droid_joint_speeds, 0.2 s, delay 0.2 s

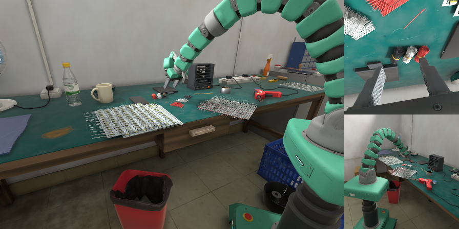R joints 25 12 -9 22 -3 6 28, 696 -259 842, 49 -35 -80, 58 82 0, 54. Torso joints 160. Camera 408 609 1067, 28 -87 -40, -95 -31 2

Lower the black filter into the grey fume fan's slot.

[0.46, 0.08, -0.20, -0.12, -0.07, 0.03, 0.31, 0.51, 0.000]
